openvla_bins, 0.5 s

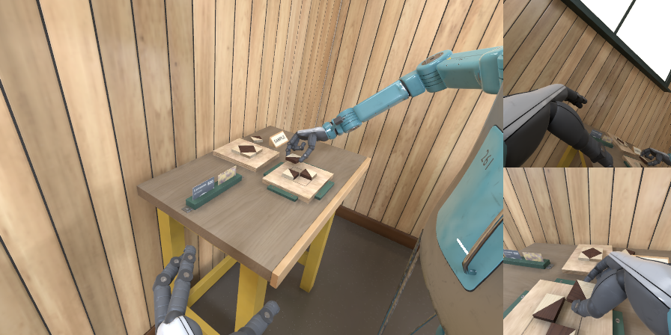R 152 -41 944, -51 85 -11, -75 -38 55, 25, tips 15 18 124, 15 72 125, 7 45 63. L -28 138 316, 30 -34 89, 86 50 -10, 96, tips 15 12 123, 21 -106 124, 4 -106 125. Base. Camera 476, 8 -87 -49

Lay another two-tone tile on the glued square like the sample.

125 136 122 129 116 120 26 128 128 128 128 128 128 128 128 128 128 128 128 128 128 128 255 128 128 128 128 128 128 128 128 128 128 128 128
